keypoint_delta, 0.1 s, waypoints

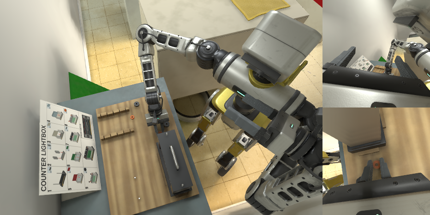R -32 976 357, 14 84 -53, -96 0 -27, 20. L 175 414 217, -72 6 69, 61 53 59, 110. Base. Camera 1845, -2 89 46, 100 3 0

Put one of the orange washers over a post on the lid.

R500439499482500495519500506 L500500500500499500500501500 B500500500
